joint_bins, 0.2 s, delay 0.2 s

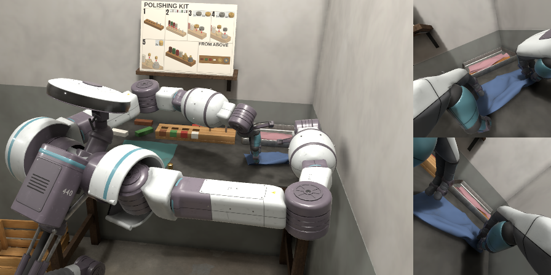R joints -24 101 71 103 85 -42 -2, 825 -483 847, 30 -8 -95, 87 44 24, 0, tips 22 54 154, 31 71 156, 6 59 154. L joints 142 -6 -89 89 60 -100 120, 732 -326 850, 13 -17 -98, -91 -42 -5, 57, tips 21 -19 153, 30 -97 154, 6 -97 155. Torso joints 166. Base. Camera -586 -866 1582, 78 46 -43, 52 -85 3

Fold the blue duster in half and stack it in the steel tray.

128 128 128 128 128 128 128 1 128 128 128 128 128 128 128 128 128 126 128 127 128 126 128 129 124 128 128 128 128 128 128 128 128 128 128 128 128 128
